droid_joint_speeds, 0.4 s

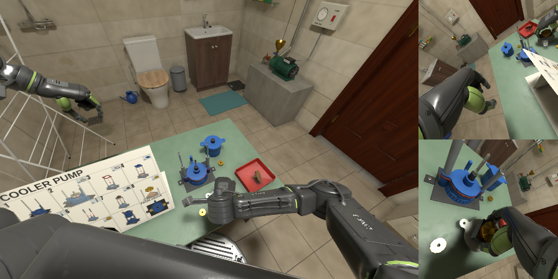R joints 52 14 -101 120 12 -106 94, 310 6 61, 1 -14 -99, 100 10 -1, 48, tips 15 16 124, 23 78 125, 6 78 125, -10 41 60, -21 40 55. L joints 129 95 -112 93 114 -81 -43, 385 481 337, 0 0 -100, -72 70 0, 17, tips 15 -24 124, 15 -70 125, 7 -43 74, -10 -41 67, -21 -39 60. Torso joints 457. Base. Head 11 50. Camera 98 18 662, 63 12 -77, 19 -98 0

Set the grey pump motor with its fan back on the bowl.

[0.38, -0.31, 0.38, 0.11, 0.54, -0.27, -0.23, 0.66, 0.000, 0.000, 0.000, 0.000, 0.000, 0.000, 0.000, 0.000, 0.000, 0.000, 0.001, -0.003, -0.001, -0.001, -0.006, 0.00, 0.00, 0.00, 0.01, 0.00, 0.01, 0.00, 0.82, 0.000, 0.000, 0.000, 0.000, 0.000, 0.000, 0.000, 0.000, 0.000, 0.000, 0.000, 0.000, 0.000, 0.000, 0.000, 0.004, 0.000, 0.000, 0.000, 0.00, 0.00]
